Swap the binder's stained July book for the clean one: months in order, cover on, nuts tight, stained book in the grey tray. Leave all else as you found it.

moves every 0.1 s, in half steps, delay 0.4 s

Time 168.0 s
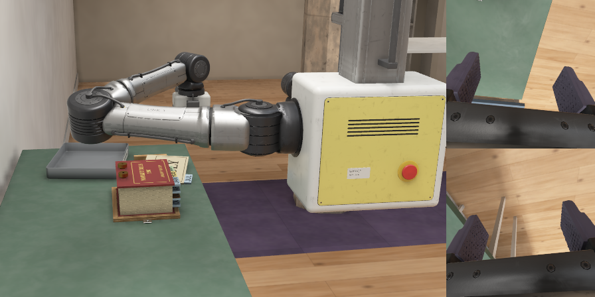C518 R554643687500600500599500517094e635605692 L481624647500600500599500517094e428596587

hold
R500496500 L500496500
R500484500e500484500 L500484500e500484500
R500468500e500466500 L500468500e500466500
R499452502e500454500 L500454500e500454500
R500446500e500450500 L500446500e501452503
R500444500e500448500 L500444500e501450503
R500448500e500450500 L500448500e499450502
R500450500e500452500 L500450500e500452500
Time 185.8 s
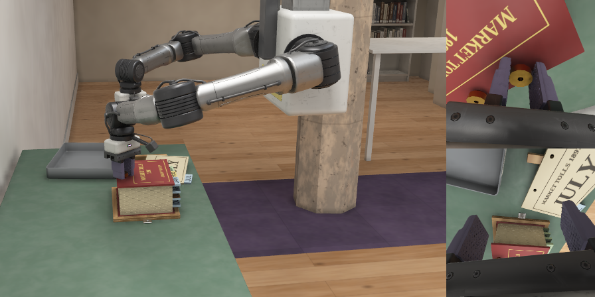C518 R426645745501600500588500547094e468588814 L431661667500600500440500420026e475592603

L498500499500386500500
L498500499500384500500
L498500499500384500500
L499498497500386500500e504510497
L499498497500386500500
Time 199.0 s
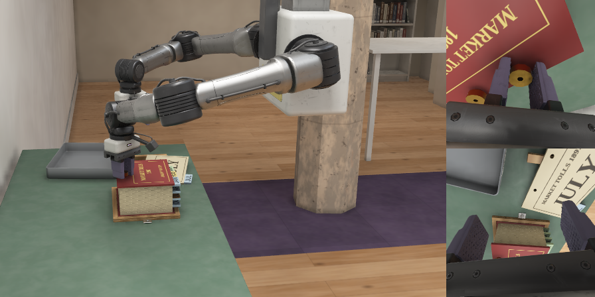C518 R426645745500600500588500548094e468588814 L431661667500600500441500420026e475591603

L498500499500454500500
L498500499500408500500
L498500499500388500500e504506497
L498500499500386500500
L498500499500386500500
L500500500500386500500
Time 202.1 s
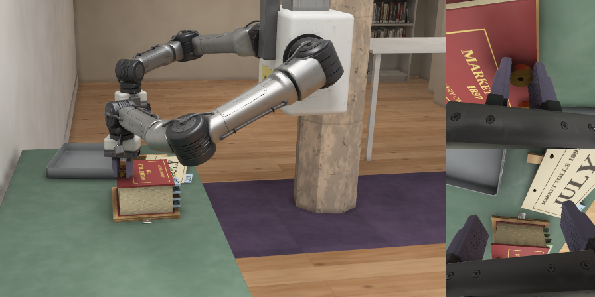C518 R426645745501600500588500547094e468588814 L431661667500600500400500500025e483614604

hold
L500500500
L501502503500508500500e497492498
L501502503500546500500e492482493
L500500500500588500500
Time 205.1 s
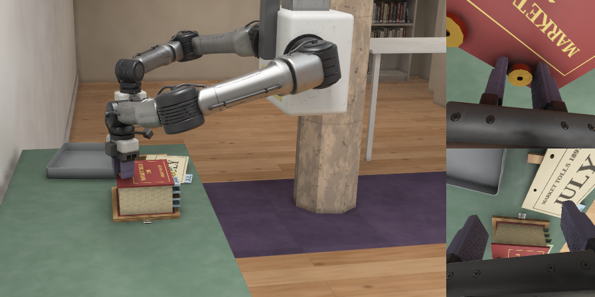C518 R426645745501600500588500548094e468588814 L431660667500600500556500417033e476595602

L500500500499604502467
L500498500500568500500
L500500500500530500500
L500500500500508500500
hold
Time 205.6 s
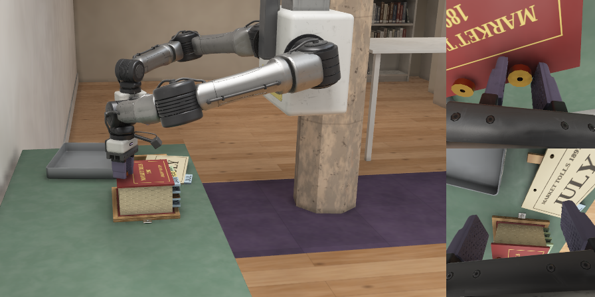C518 R426645745500600500588500548094e468588814 L431661667500600500468500405033e475591602

hold
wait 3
L500500500500454500500
L500500500500408500500
L500500500500386500500e500504500
L500500500501386498500
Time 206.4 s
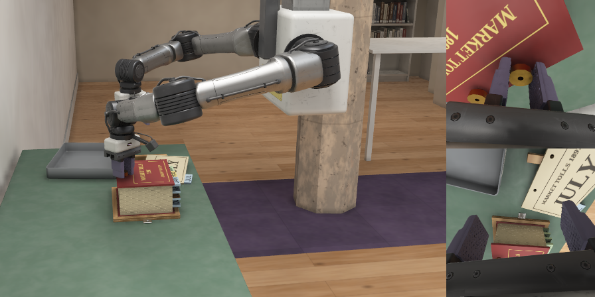C518 R426645745501600500588500548094e468588814 L431660667499600500440500420026e475590603

L500500500501386498500
L500498500500386500500
L498498499502384501500
L498498499502384501500e504510497
L498498499500386500500
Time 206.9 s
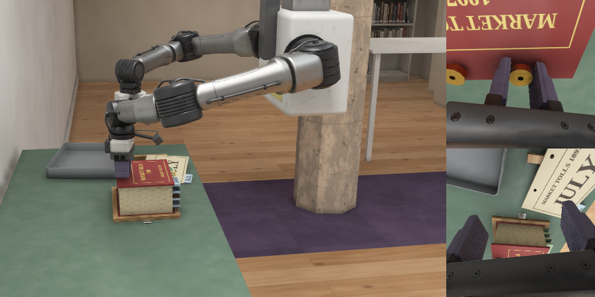C518 R426645745501600500588500548094e468588814 L431660667500600500508500400026e475592602

L498498499500386500500
L500498500502384501500
L498498499502384501500e503510499
L498498499500386500500
L498496499500386500500
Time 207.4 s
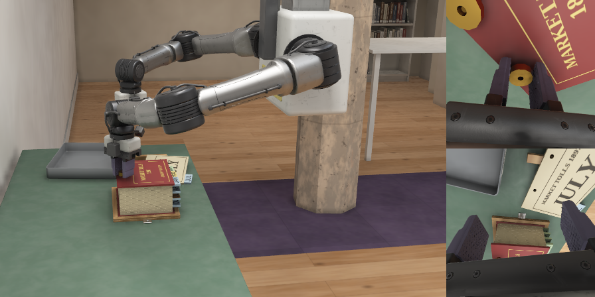C518 R426645745501600500588500547094e468588814 L431660667500600500589500455026e476595602

L500496500500386500500
L500496500500384500500
L500496500500384500500e505512498
L498496499500384500500
L498496499500386500500
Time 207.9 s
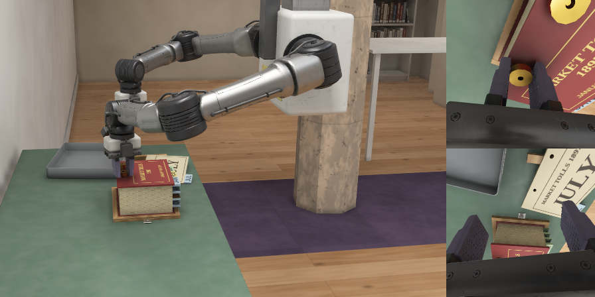C518 R426645745501600500588500548094e468588814 L431660667500600500585500553026e478599602

L500496500502386501500
L500496500502386501500
L500496500500384500500e506516501
L501496498500384500500
L500500500500386500500
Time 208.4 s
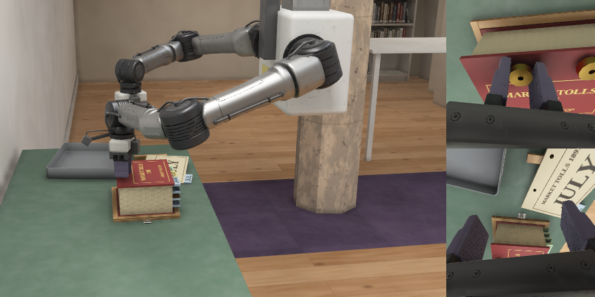C518 R426645745501600500588500548094e468588814 L431660667500600500498500600026e479604602

L500500500502386501500
L500500500500386500500e510524506
L500500500501386498500
L500500500500392500500
L500500500500430500500
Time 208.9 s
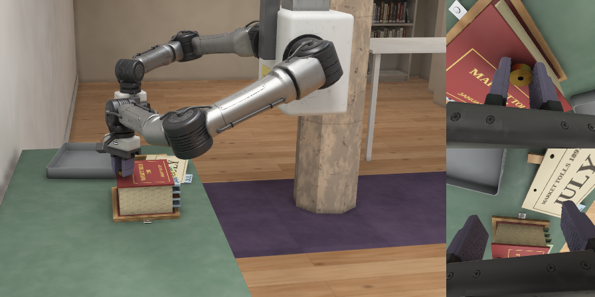C518 R426645745501600500588500548094e468588814 L431659667499600500413500549026e481610603

L500500500
L498500499500496500500
L500500500e497494496
hold
hold
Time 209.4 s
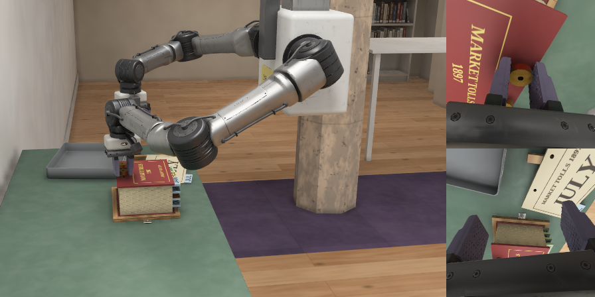C518 R426645745501600500588500547094e468588814 L431659667500600500407500462026e484616605

L500486500
L497474496
L487466479
L472468457
L456482432
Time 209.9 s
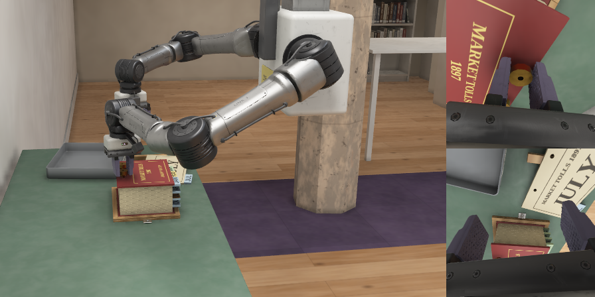C518 R426645745501600500588500548094e468588814 L431659667500600500408500460026e484616605

L444500416
L442518411
L445532414
L456558434e503502499
L472584457e502516513
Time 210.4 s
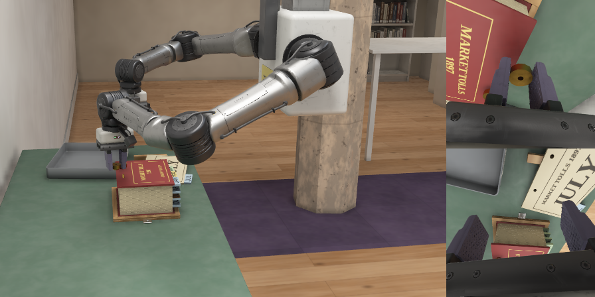C518 R426645745500600500588500548094e468588814 L426653659500600500408500460026e483611601

L487602482
L497604496
L501588503
L501566503
L500544500
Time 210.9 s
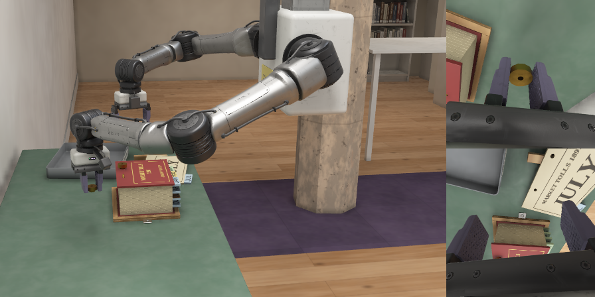C518 R426644745500600500588500547094e468588814 L413664640500600500408500460026e484611599

L500526500
L499512502
L500504500500500500515
hold
L500500500
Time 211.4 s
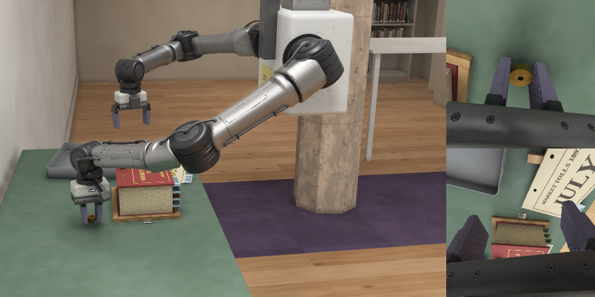C518 R426645745501600500588500548094e468588814 L413685640500600500408500460026e485619606

hold
hold
hold
hold
hold
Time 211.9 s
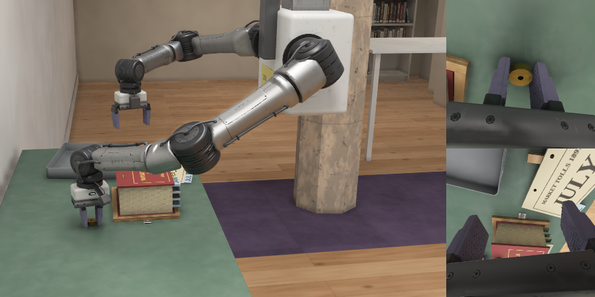C518 R426645745501600500588500548094e468588814 L413686640500600500408500460033e485620607

R500500488 L502490501
R499500472 L502474501
R501502445 L499448497
R501502425 L499426493e495470468
R501502404 L501408487500502500500e496460459
R501502395 L505408478500506500500e499458453
R502502394 L513432468500518500500
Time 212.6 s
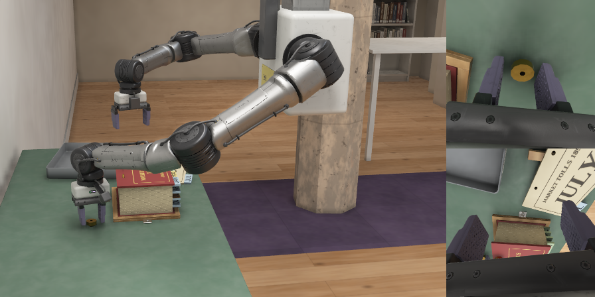C518 R426645742501600500588500547094e467588812 L413684640500600500408500461041e485619606

R502502394 L521464462501530498500
R502502394 L525488459501536498500
R502504394e465508407 L523494458500538500500
R503502401e471502413 L521496459500538500500
R500502413 L522496460500538500500
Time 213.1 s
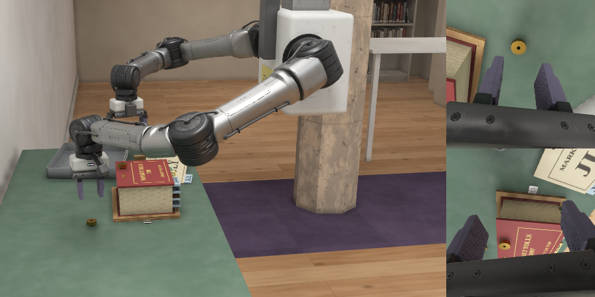C518 R427645719501600500588499548094e455592795 L414663636499600500406499466041e485611595

R500502438 L522496460500536500500
R501502462 L524498461500536500500
R503500483 L522498464500534500500
L518496469500530500500
R500500500 L513496477500522500500
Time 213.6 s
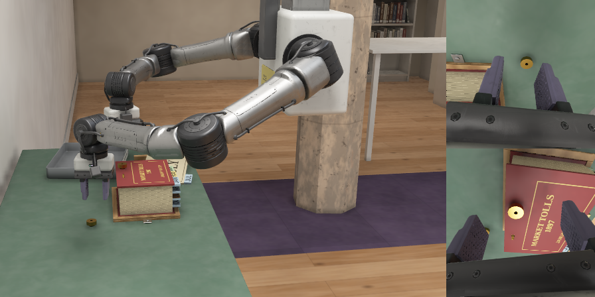C518 R427646694501600500588499547094e447595772 L419661626500600500400500495041e491609585

L508498486500512500500
L503500495501506498500
hold
hold
hold
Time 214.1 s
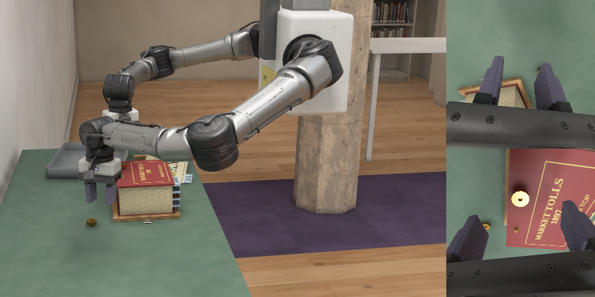C518 R427646687501600500588500547094e446595767 L425660617499600500403499525041e497607577

R500508500500502500460
R500520500500502500460
R501540498500500500460
R501552498499500502460
R500552500499500502460
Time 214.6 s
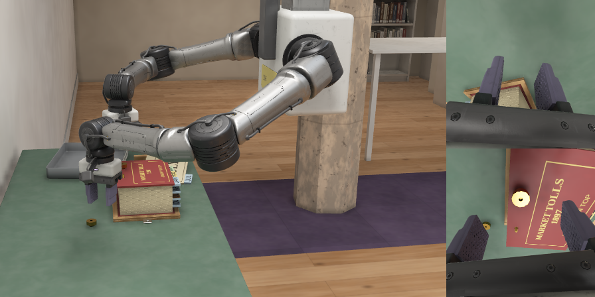C518 R427646687500600500588500547094e446595767 L426660615500600501404500529041e497607576

R500544500
R500532500 L500500500
R500522500
R500512500
hold
